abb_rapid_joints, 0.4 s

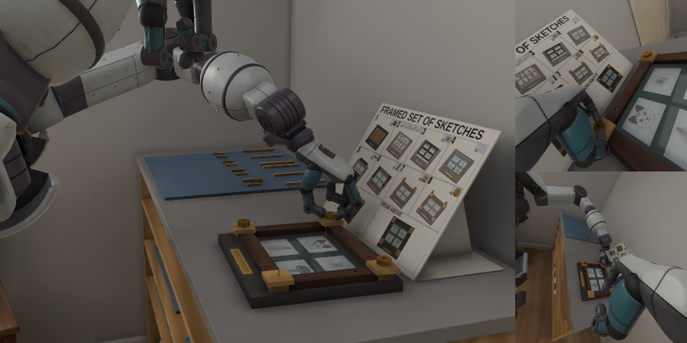R joints 139 98 -44 120 132 -103 -4, 343 -444 384, 0 0 -100, 71 71 0, 16, tips 24 32 133, 26 84 135, 8 55 93. L joints 145 24 -110 104 73 -47 52, 755 -118 42, 2 1 -100, -78 63 -1, 8, tips 24 -38 132, 26 -77 135, 9 -56 78. Torso joints 282. Base. Camera 167 -1109 427, 38 90 -24, 92 -39 0
T_ROB_R: MoveAbsJ [139.4,98.3,-43.7,119.9,132.1,-102.8,-3.9], vmax, fine, tool0;
T_ROB_R: g_MoveTo 16.2;
T_ROB_R: Set_thumb [24.1,32.4,132.8];
T_ROB_R: Set_index [25.6,83.5,134.7];
T_ROB_R: Set_middle [8.5,54.6,92.8];
T_ROB_L: MoveAbsJ [145.2,23.7,-110.4,104.0,73.5,-47.3,51.9], vmax, fine, tool0;
T_ROB_L: g_MoveTo 8.3;
T_ROB_L: Set_thumb [24.2,-37.7,132.3];
T_ROB_L: Set_index [26.4,-76.8,134.8];
T_ROB_L: Set_middle [8.9,-56.1,78.4];
Set_torso [282.0];
Set_base [0.0,0.0,0.0];

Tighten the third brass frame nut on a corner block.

T_ROB_R: MoveAbsJ [139.4,98.2,-43.7,119.9,132.1,-102.8,-3.8], vmax, fine, tool0;
T_ROB_R: g_MoveTo 16.4;
T_ROB_R: Set_thumb [24.1,32.2,132.8];
T_ROB_L: MoveAbsJ [137.2,26.3,-102.0,96.9,96.7,-44.1,4.0], vmax, fine, tool0;
T_ROB_L: g_MoveTo 0.0;
T_ROB_L: Set_thumb [25.2,-44.1,130.4];
T_ROB_L: Set_index [27.4,-69.0,131.5];
T_ROB_L: Set_middle [8.9,-55.5,79.0];
Set_base [-0.2,0.0,0.0];
